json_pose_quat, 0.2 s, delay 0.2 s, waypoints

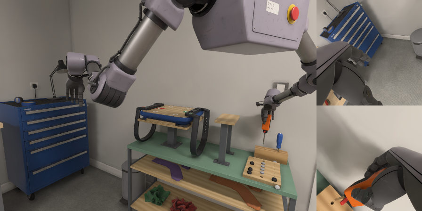R 313 -723 965, -7 -13 -99, 70 -72 5, 31, tips 31 25 123, 23 73 126, 5 69 125, -12 62 120, -32 66 109. L 592 424 1121, 0 0 -100, -100 0 0, 96, tips 15 12 123, 26 -105 124, 5 -106 125, -16 -106 122, -40 -102 103. Base. Camera -352 484 1263, 87 -47 -17, -47 -88 2
{"right": {"position": [0.313, -0.723, 0.965], "rotation": [0.050, 0.925, 0.373, -0.056], "gripper": 0.031, "thumb": [0.031, 0.025, 0.123], "index": [0.023, 0.073, 0.126], "middle": [0.005, 0.069, 0.125], "ring": [-0.012, 0.062, 0.120], "little": [-0.032, 0.066, 0.109]}, "left": {"position": [0.592, 0.424, 1.121], "rotation": [0.000, -0.707, 0.707, 0.000], "gripper": 0.096, "thumb": [0.015, 0.012, 0.123], "index": [0.026, -0.105, 0.124], "middle": [0.005, -0.106, 0.125], "ring": [-0.016, -0.106, 0.122], "little": [-0.040, -0.102, 0.103]}, "base": [0.000, 0.000, 0.000]}

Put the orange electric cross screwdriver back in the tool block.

{"right": {"position": [0.315, -0.722, 0.954], "rotation": [0.052, 0.924, 0.374, -0.056], "gripper": 0.016, "thumb": [0.028, 0.068, 0.101], "index": [0.020, 0.044, 0.116], "middle": [0.005, 0.058, 0.120], "ring": [-0.012, 0.056, 0.118]}}
